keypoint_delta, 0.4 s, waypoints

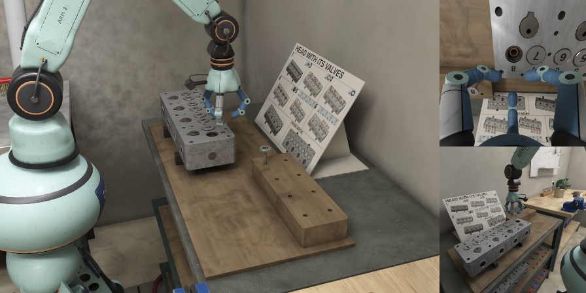R -8 519 1173, -1 100 1, 20 -1 98, 42, tips 0 -29 132, 26 15 132, -25 15 132. Base. Camera 681, -2 45 89, 100 4 0

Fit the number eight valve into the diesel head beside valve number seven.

R590504434499500503501501493t500500500i500500500m500500500 B500500500
